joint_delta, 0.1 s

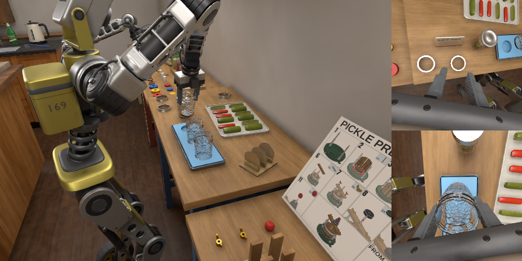R joints 132 14 -133 108 -44 43 -26, 390 -16 1016, -1 23 -97, 100 -7 -3, 62. L joints 75 84 -55 113 -74 84 -3, 403 328 1095, 28 -35 -89, -58 -81 14, 36. Torso joints 436. Base. Camera -88 -828 1413, 46 73 -50, 84 -55 -3

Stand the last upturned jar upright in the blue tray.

R474401496455451555544490 L513500493500405560678500 B500500500
